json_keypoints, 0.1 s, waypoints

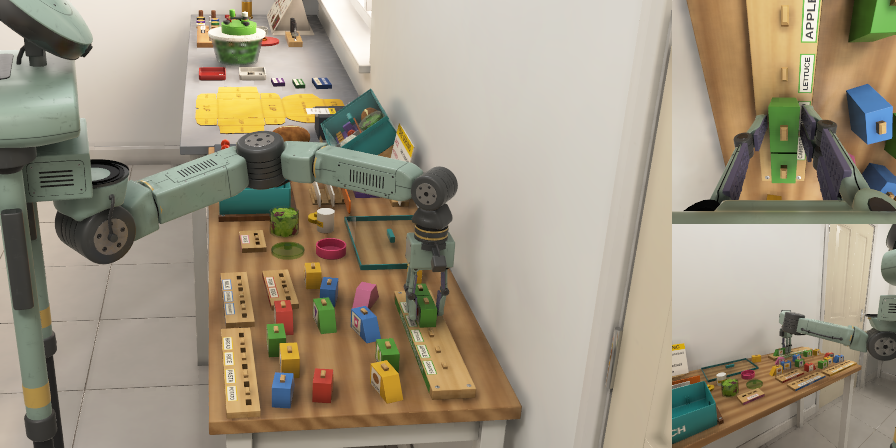R 834 -100 52, 0 0 -100, -99 14 0, 43. Base. Camera 218 -1609 926, 25 88 -40, 96 -26 3
{"arm": {"points": [833.6, -100.0, 171.6, 864.7, -104.7, 51.6, 802.4, -96.0, 51.6]}, "base": [0.0, 0.0, 0.000]}

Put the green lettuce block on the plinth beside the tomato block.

{"arm": {"points": [833.7, -99.6, 180.6, 864.8, -104.7, 60.6, 802.4, -96.0, 60.6]}, "base": [0.1, -0.7, 0.000]}
